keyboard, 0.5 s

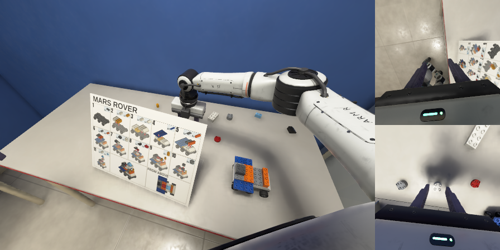R 4 516 443, 0 100 0, 94 0 -33, 53. L -393 252 115, 0 100 0, 26 0 97, 70. Base. Head -15 47. Camera 560, 0 73 68, 100 0 0

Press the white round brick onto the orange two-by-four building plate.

R> f22
